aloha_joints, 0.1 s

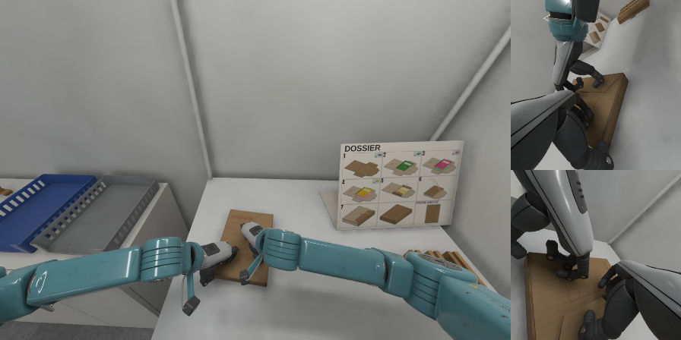R joints 50 22 -78 112 14 -75 58, 414 15 882, 6 3 -100, 89 45 7, 30, tips 16 16 107, 16 78 107, 6 44 74. L joints 47 47 -77 129 30 -63 39, 351 98 878, -3 3 -100, -73 68 4, 29, tips 16 -16 107, 16 -76 107, 6 -43 74. Torso joints 354. Base. Camera 137 1 1421, 77 1 -64, 1 -100 0
[0.828, 0.822, -1.349, 2.244, 0.519, -1.098, 0.687, 0.31, 0.016, -0.016, 0.107, 0.016, -0.076, 0.107, 0.006, -0.043, 0.074, 0.865, 0.377, -1.365, 1.950, 0.252, -1.304, 1.007, 0.31, 0.016, 0.016, 0.107, 0.016, 0.078, 0.107, 0.006, 0.044, 0.074, 0.354, 0.000, 0.000, 0.000]

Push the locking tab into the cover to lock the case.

[0.829, 0.811, -1.357, 2.230, 0.526, -1.098, 0.677, 0.34, 0.016, -0.015, 0.107, 0.015, -0.083, 0.110, 0.006, -0.043, 0.074, 0.858, 0.380, -1.369, 1.954, 0.227, -1.296, 1.014, 0.31, 0.016, 0.016, 0.107, 0.016, 0.078, 0.108, 0.006, 0.044, 0.074, 0.354, 0.000, 0.000, 0.000]
